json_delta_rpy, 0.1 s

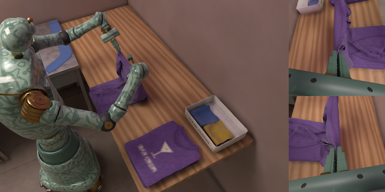R 580 -104 1066, 17 67 -72, 91 17 37, 4. L 575 144 1065, 19 -67 -72, -92 14 -37, 3. Base. Camera 231 -983 1984, 26 59 -77, 89 -45 -3

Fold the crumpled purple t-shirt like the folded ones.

{"right": {"grip": 0.00}, "left": {"grip": 0.02}, "base": {"forward": 8.2, "left": -0.3, "turn_left": 0.0}}
